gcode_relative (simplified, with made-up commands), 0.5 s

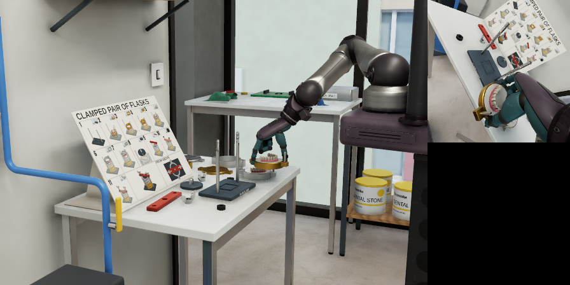R 381 113 86, 8 -9 -99, 81 59 1, 59, tips 15 -4 125, 15 96 126, 6 45 63, -10 43 56, -22 42 51. Camera -390 1562 482, 55 -81 -20, -83 -56 0

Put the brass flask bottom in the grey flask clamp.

G91 G1 X17.4 Y80.6 Z-9.6 A0.0 B0.0 C1.0 S44.5
